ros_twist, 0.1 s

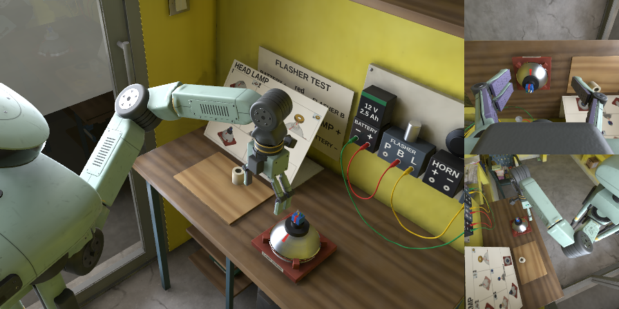R 573 -298 236, 1 0 -100, 28 96 0, 106. Base. Camera -96 -630 965, 65 42 -63, 55 -84 1

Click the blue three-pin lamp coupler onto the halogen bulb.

twist: {linear: {x: -0.010, y: 0.005, z: 0.001}, angular: {x: 0.00, y: 0.00, z: 0.00}}
gripper: {position: 0.120}
cmd_vel: {linear: {x: 0.000, y: 0.000}, angular: {z: 0.00}}
